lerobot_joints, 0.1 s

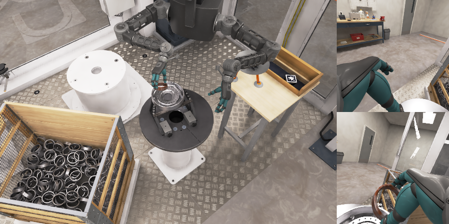R joints 85 33 -88 118 23 -86 106, 568 -18 703, 46 22 -86, 88 -25 40, 82, tips 14 -2 124, 24 95 126, 6 94 125, -10 43 56. L joints 78 71 -65 108 62 -66 91, 619 336 755, 34 -47 -81, -77 -64 5, 96, tips 15 13 123, 24 -106 124, 6 -107 125, -10 -40 66. Torso joints 265. Base. Camera 1480 458 1908, -51 -24 -83, -39 92 -3
{"right_j1.pos": 85.4, "right_j2.pos": 32.6, "right_j3.pos": -87.6, "right_j4.pos": 118.4, "right_j5.pos": 23.3, "right_j6.pos": -85.7, "right_j7.pos": 105.9, "right_grip.pos": 85, "right_thumb_x.pos": 14.4, "right_thumb_y.pos": -2.4, "right_thumb_z.pos": 124.4, "right_index_x.pos": 23.7, "right_index_y.pos": 94.5, "right_index_z.pos": 125.7, "right_middle_x.pos": 5.9, "right_middle_y.pos": 93.8, "right_middle_z.pos": 125.4, "right_ring_x.pos": -10.1, "right_ring_y.pos": 43.1, "right_ring_z.pos": 55.9, "left_j1.pos": 78.4, "left_j2.pos": 71.0, "left_j3.pos": -65.4, "left_j4.pos": 107.9, "left_j5.pos": 62.1, "left_j6.pos": -66.2, "left_j7.pos": 91.4, "left_grip.pos": 100, "left_thumb_x.pos": 14.8, "left_thumb_y.pos": 12.8, "left_thumb_z.pos": 122.8, "left_index_x.pos": 24.0, "left_index_y.pos": -106.1, "left_index_z.pos": 124.1, "left_middle_x.pos": 5.8, "left_middle_y.pos": -106.8, "left_middle_z.pos": 125.0, "left_ring_x.pos": -9.8, "left_ring_y.pos": -40.2, "left_ring_z.pos": 65.7, "t1.pos": 264.9, "forward.pos": 0.0, "left.pos": 0.0, "turn_left.pos": 0.0}

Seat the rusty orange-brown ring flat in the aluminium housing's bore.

{"right_j1.pos": 85.5, "right_j2.pos": 32.6, "right_j3.pos": -87.6, "right_j4.pos": 118.4, "right_j5.pos": 23.4, "right_j6.pos": -85.7, "right_j7.pos": 105.8, "right_grip.pos": 69, "right_thumb_x.pos": 17.1, "right_thumb_y.pos": 22.6, "right_thumb_z.pos": 125.4, "right_index_x.pos": 23.0, "right_index_y.pos": 81.3, "right_index_z.pos": 126.6, "right_middle_x.pos": 6.0, "right_middle_y.pos": 83.5, "right_middle_z.pos": 124.3, "right_ring_x.pos": -10.1, "right_ring_y.pos": 43.2, "right_ring_z.pos": 56.0, "left_j1.pos": 78.4, "left_j2.pos": 70.9, "left_j3.pos": -65.4, "left_j4.pos": 107.8, "left_j5.pos": 62.0, "left_j6.pos": -66.1, "left_j7.pos": 91.5, "left_grip.pos": 100, "left_thumb_x.pos": 15.4, "left_thumb_y.pos": 13.1, "left_thumb_z.pos": 123.1, "left_index_x.pos": 23.9, "left_index_y.pos": -106.1, "left_index_z.pos": 124.1, "left_middle_x.pos": 5.7, "left_middle_y.pos": -107.7, "left_middle_z.pos": 125.1, "left_ring_x.pos": -9.8, "left_ring_y.pos": -40.2, "left_ring_z.pos": 65.8, "t1.pos": 265.0, "forward.pos": -31.9, "left.pos": 18.2, "turn_left.pos": -1.5}
